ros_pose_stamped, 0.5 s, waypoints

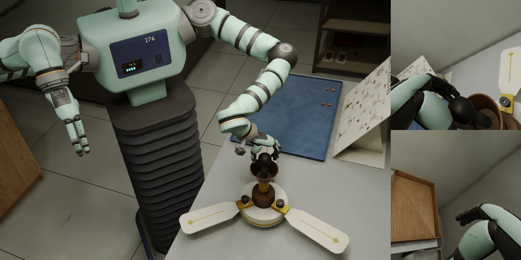R 472 -241 1410, 0 0 -100, 100 0 0, 81, tips 13 -10 103, 18 89 104, 3 90 105. L 447 242 1073, 0 0 -100, -19 -98 0, 49, tips 12 -8 104, 18 -70 105, 3 -69 105. Base. Camera 1129 -182 1938, -71 22 -67, 38 92 -10
right_pose: {position: {x: 0.4717, y: -0.2409, z: 1.4097}, orientation: {x: 0.707, y: 0.707, z: 0.001, w: 0.000}}
right_gripper: {position: 0.0806}
right_thumb: {thumb_x: 0.0126, thumb_y: -0.0104, thumb_z: 0.1033}
right_index: {index_x: 0.0178, index_y: 0.0890, index_z: 0.1043}
right_middle: {middle_x: 0.0034, middle_y: 0.0896, middle_z: 0.1053}
left_pose: {position: {x: 0.4472, y: 0.2420, z: 1.0734}, orientation: {x: -0.996, y: 0.093, z: -0.001, w: 0.001}}
left_gripper: {position: 0.0489}
left_thumb: {thumb_x: 0.0122, thumb_y: -0.0083, thumb_z: 0.1044}
left_index: {index_x: 0.0181, index_y: -0.0701, index_z: 0.1051}
left_middle: {middle_x: 0.0030, middle_y: -0.0694, middle_z: 0.1046}
base: {forward: 0.0000, left: 0.0000, turn_left: 0.000}

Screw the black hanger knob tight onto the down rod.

right_pose: {position: {x: 0.4712, y: -0.2405, z: 1.4100}, orientation: {x: 0.707, y: 0.707, z: 0.001, w: 0.001}}
left_pose: {position: {x: 0.4461, y: 0.2427, z: 1.0737}, orientation: {x: -0.957, y: -0.289, z: 0.001, w: -0.001}}
left_gripper: {position: 0.0494}
left_thumb: {thumb_x: 0.0122, thumb_y: -0.0079, thumb_z: 0.1044}
left_index: {index_x: 0.0181, index_y: -0.0699, index_z: 0.1051}
left_middle: {middle_x: 0.0030, middle_y: -0.0702, middle_z: 0.1046}
base: {forward: -0.0001, left: 0.0002, turn_left: 0.000}
